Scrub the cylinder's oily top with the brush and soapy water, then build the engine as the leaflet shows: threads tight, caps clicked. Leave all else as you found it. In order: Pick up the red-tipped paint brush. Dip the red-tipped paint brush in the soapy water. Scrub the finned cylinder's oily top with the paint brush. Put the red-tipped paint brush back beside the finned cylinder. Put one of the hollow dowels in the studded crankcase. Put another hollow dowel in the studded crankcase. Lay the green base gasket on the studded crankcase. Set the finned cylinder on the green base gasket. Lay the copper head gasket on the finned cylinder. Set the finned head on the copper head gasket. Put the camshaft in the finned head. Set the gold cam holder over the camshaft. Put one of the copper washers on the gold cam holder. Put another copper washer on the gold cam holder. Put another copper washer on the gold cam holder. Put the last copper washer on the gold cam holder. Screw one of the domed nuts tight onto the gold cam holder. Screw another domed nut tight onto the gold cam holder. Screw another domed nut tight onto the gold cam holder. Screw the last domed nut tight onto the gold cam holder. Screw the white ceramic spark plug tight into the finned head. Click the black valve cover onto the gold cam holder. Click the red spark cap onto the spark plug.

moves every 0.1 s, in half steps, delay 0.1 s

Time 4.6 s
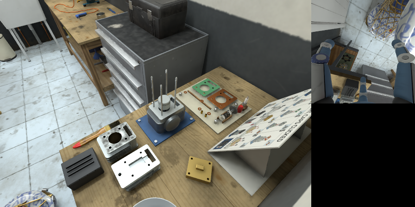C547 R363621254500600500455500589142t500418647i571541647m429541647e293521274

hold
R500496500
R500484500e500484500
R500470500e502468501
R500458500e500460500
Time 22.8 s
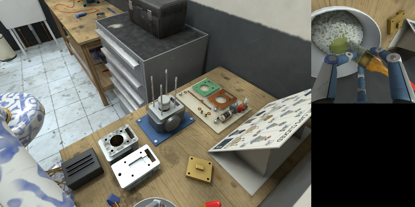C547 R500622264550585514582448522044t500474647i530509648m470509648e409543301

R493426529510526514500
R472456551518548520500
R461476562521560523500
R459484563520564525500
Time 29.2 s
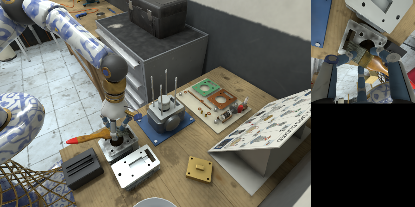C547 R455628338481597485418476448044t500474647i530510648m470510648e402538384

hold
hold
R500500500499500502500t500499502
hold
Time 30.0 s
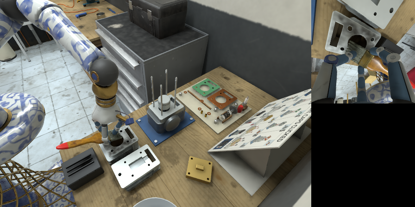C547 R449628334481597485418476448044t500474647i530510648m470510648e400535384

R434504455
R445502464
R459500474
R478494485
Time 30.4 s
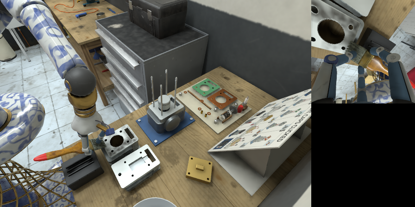C547 R436629325481597486418477448044t500474647i530510648m470510648e396529382

R499486497
R531486520t500499500
R561492543
R578498553
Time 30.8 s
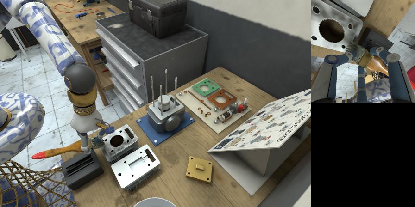C547 R441626329480597485418475448044t500473647i530510648m470510648e397530383

R582500555t500500499
R577504551e528542504
R567506543e525538501
R539512526e517526500
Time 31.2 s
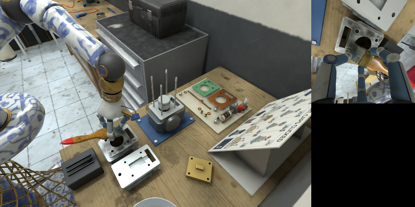C547 R456627339480597484418474448044t500473646i530510648m470510648e401537384

R512516507
R497510497
R486504491
R469502480t500501502
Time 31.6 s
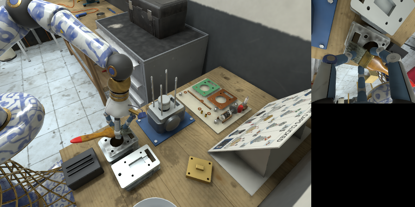C547 R459629340480597485418475448044t500473646i530510648m470510648e404540384

R459502474t500501503
R469502480
Rt500501503
Rt500501501
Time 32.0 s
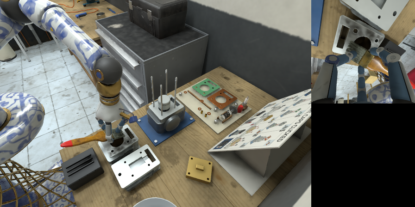C547 R453628336481597486418477448044t500474648i530510648m470511648e401536384

hold
R491506495
R467504479
R442500461
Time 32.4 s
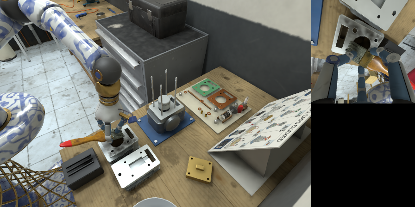C547 R452628336482597486418477448044t500474648i530511649m470511648e401536384

R429500451
R432500455t500499498
R447500465t500499496
R462498475t500499495
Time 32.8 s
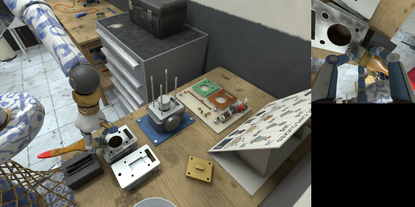C547 R438628326481597486418476448044t500473647i530510648m470511648e397530383

R480490486t500499496
R498484499t500500499
R532488523t500500503
R563494543
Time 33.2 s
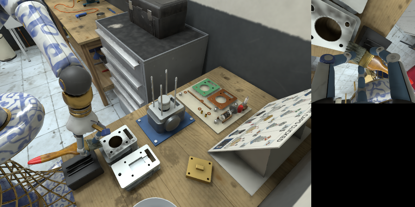C547 R436626325481597485418476448044t500473643i530510648m470510648e395527382

R579498552e521540512
R583500553e525542507
R577502551e527540502
R566506545
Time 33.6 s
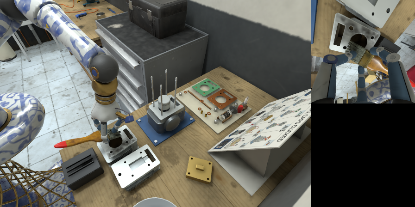C547 R454626337480597484418474448044t500473646i530510648m471510648e401537384

R541512528
R512516509
R495510496
R486504491
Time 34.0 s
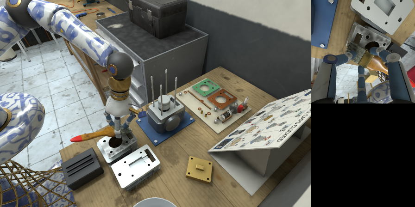C547 R459628341480597484418475448044t500473646i530510648m471510648e403540384

R471500480501500498500
R461498472t500501501
R471498480
hold
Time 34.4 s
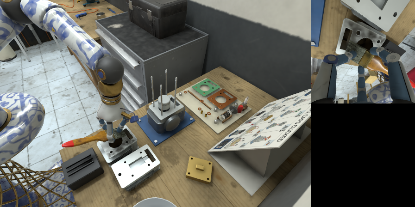C547 R453628336481597485418476448044t500473647i530510648m471511648e401537384

hold
Rt500501500
R495500496
R471502480
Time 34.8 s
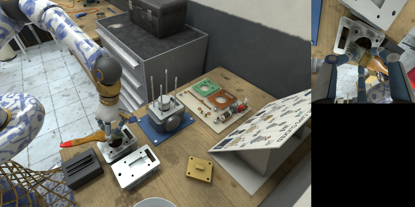C547 R453628336481597485418476448044t500474647i530510649m471511648e401536384

R445502464t500500499
R433502457
R432502455t500501499
R447500465
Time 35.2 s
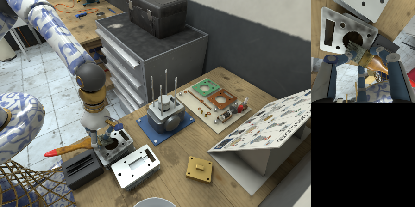C547 R441629329482597486418477448044t500473646i531509648m471510648e398531383

R462498475e494492500
R480490486t500502500
R500484500
R533486521
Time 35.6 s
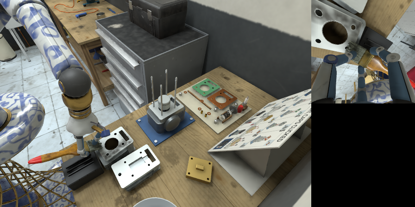C547 R435627324481597485418476448043t500474646i531509648m471510648e395528383

R563492541
R579498552
R580502554
R577502551
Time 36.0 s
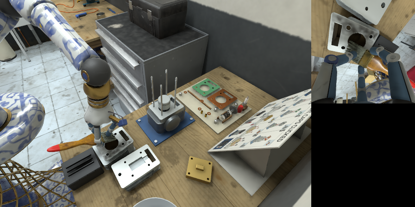C547 R448626333480597485418475448043t500475646i531509648m471510648e398532384

R568506545
R541512528
R512516509
R495510496
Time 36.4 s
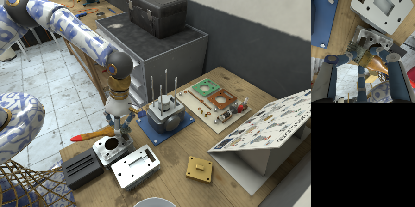C547 R459628341480597485418475448043t500475646i531509648m471510648e403540384

R486502491
R473500481
R461498474
R469500480t500499501
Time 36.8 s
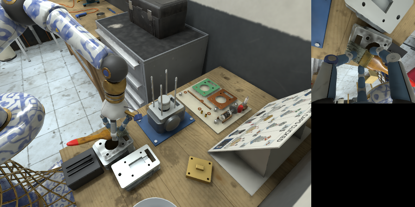C547 R455629338481597485418476448043t500475646i531509648m471510648e402538384

Rt500498501
Rt500497502
Rt500496502
R495502496t500495502e500508506
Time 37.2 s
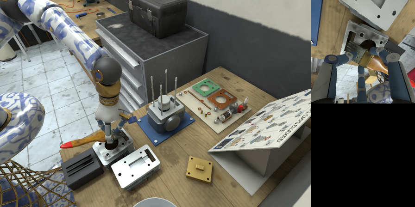C547 R453628336481597485418476448043t500475646i531509648m471510648e401536384

R471502480t500494502
R445502464
R434502455
R435502456
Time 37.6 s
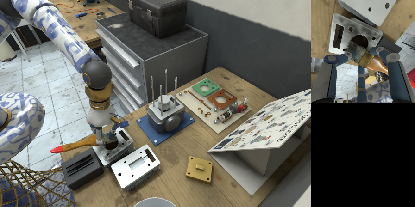C547 R445628331482597486418477448045t500471647i531508648m471509648e399533384

R443502463t500505499
R459500474t500507498
R480494486t500508497
R501486498t500508497
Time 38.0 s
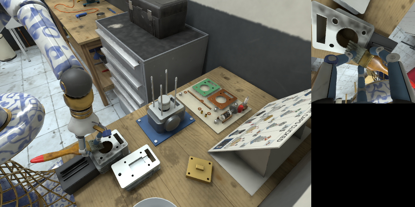C547 R435628324481597486418477448042t500476646i530509648m470510648e395528382

R533486521t500503498
R562492541t500497500
R579498552
R582500555
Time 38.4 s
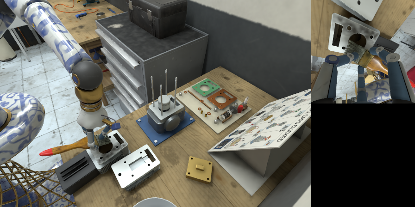C547 R444626330481597485418475448041t500478644i530509648m470510648e397530383

R576502553
R566506545e525540501
R541512526
R512516509t500495504
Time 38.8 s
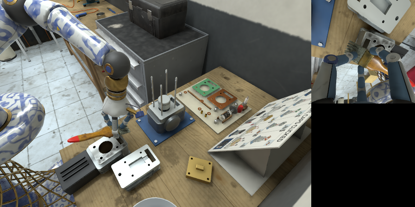C547 R459627340480597484418475448042t500476645i530509648m471510648e402539384

R495510496t500493505
R486504491t500493505
R471500480t500496502
R456498470t500501499
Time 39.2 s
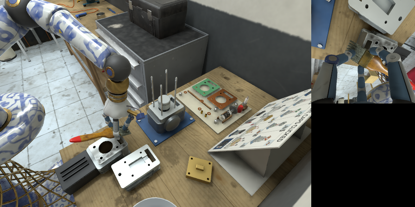C547 R457629339481597485418476448047t500469650i530509648m471510648e403540384

R442498461t500506495
R435498456
R430500454t500509496
R437500457t500509497
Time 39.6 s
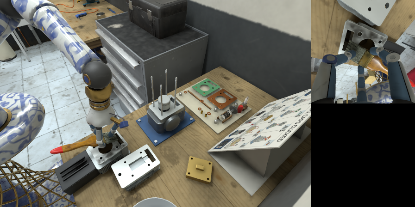C547 R445629331482597485418477448044t500472646i530509648m470510648e399533384

R449500465t500508499
R462498475t500504501
R479490488t500499503
R500486500t500493504
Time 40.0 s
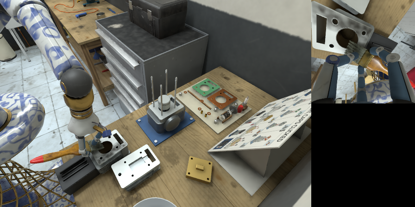C547 R435628324481597486418477448040t500479645i530509649m470510648e396528382

R533488521t500492501e506518513
R563492541t500490500
R578498553t500492498
R580500554t500496498
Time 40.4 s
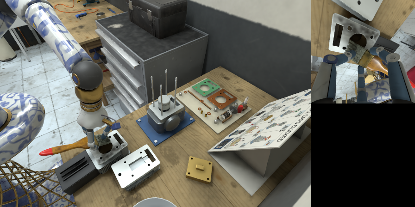C547 R444626330481597485418476448046t500470647i530509648m470510648e397531384

R577502551t500502498
R568506545t500505500
R541512526
R512516507
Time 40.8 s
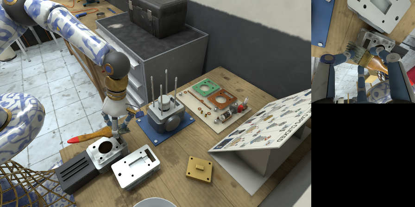C547 R459627340480597484418475448046t500470646i530509648m470510648e402539384

R494510498
R486502492
R473500481
R458498469
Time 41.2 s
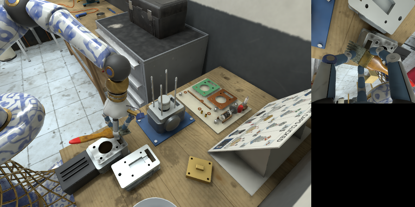C547 R457629339481597485418476448045t500472646i530509648m470510648e403540384

R442498461
R435498458e480474503
R433498457t500502501
R437500457t500504502
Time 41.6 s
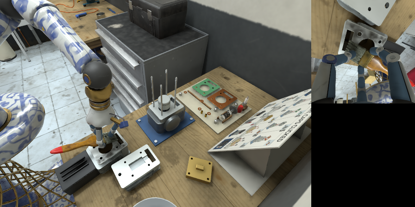C547 R443629330481597485418477448045t500472646i530509649m470510648e398532384

R449500465t500505502
R462500475t500506501
R480494486t500506499
R499488497t500505497
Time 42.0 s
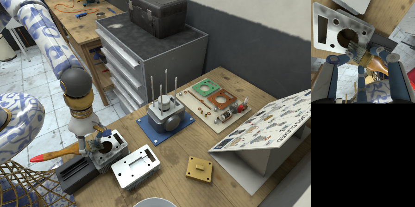C547 R435628324482597486418477448042t500476648i530510649m470510648e395528382

R539488511499500502500
R578492519500502504500
R599498521502502505500t500491501
R604502520506502502500t500487501
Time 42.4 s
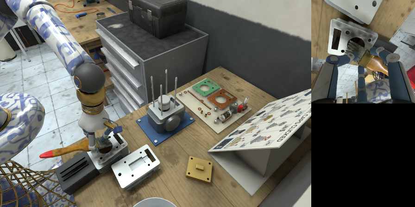C547 R446626327479597486418475449041t500478646i530510649m470510648e399531382

R599504521506502500500t500485501
R587506518504502501500t500490501
R551512511t500503500
R516516504t500509500
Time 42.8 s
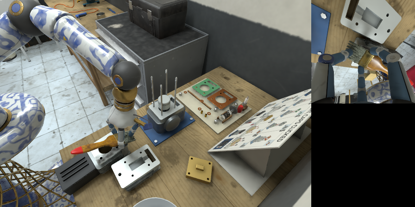C547 R466628331477597489418474449050t500463647i530510649m470510648e411544373

R496510499
R488502491
R473498481e490488509
R459498474
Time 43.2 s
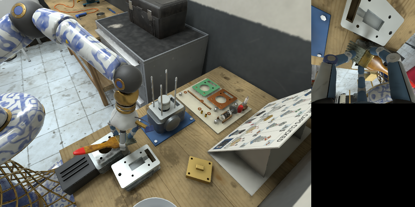C547 R464629330477597489418475449045t500472647i530510649m470510648e411543374

R470498482
hold
Rt500503499
Rt500505499
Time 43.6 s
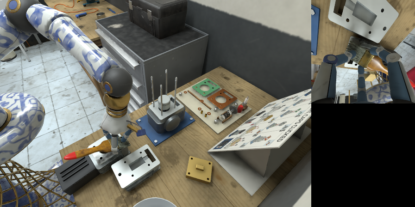C547 R459629327478597489418476449045t500472647i530510649m470510648e409541375

R495502496t500506499
R469502480t500507499
R442502461
R432502455499502502500t500507498
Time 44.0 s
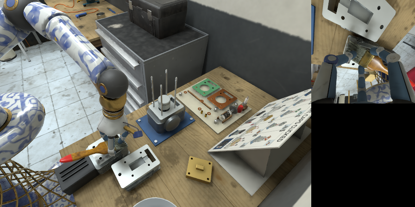C547 R455629324479597489417476449044t500474647i530510649m470511648e408539375

R435502458
R447502465
R461500474
R478492485
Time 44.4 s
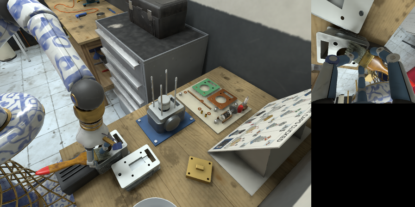C547 R443629315479597490417476449041t500478645i530511649m470511649e405533374

R498486499t500491502
R531488520t500485504
R562492541t500481504
R579498552t500489502e520538510
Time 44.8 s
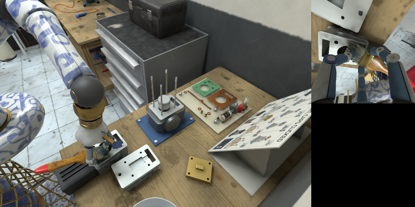C547 R446626317478597489417475450047t500468648i530510649m470511648e405532374

R582500555t500504499e523544507
R576502553t500510498
R568506545
R541512528
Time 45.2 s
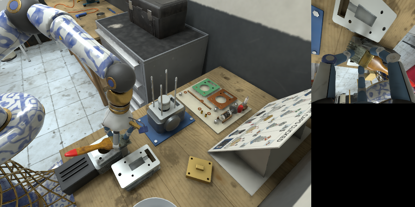C547 R463626329477597489417474450047t500469647i530510649m470511648e409541375

R512516509
R495510496
R486502491
R473500481
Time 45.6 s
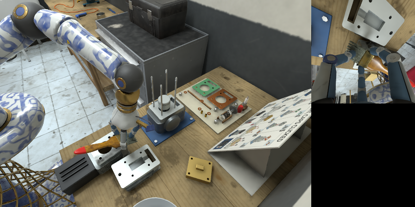C547 R465629331477597489417475450046t500471647i530510649m470511648e411544374

R456500470
R442498461
R435496456
R432502455t500505499
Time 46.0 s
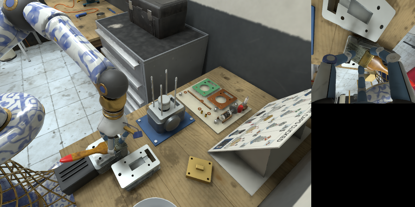C547 R455629324478597490417476449046t500471647i530510649m470511648e408539375

R437502459t500507499e487480501
R447500465t500509499e491488501
R461500474t500510499
R480494486
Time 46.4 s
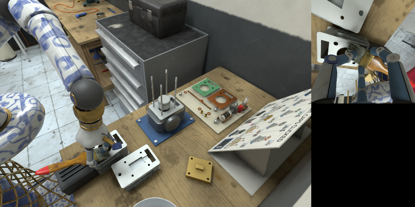C547 R443629315479597490417477449043t500475646i530510649m470511648e405533374

R500486500t500504499
R533488521t500492500
R563492541t500485501
R579498552t500481501
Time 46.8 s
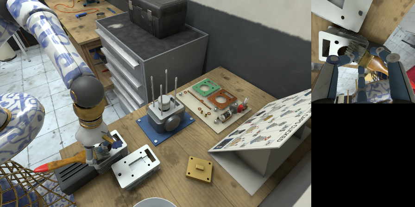C547 R446626317478597489417476450042t500476646i530510649m470511648e405533374

R580500554t500488501
R577502551t500502500
R568506545t500510500
R541512528
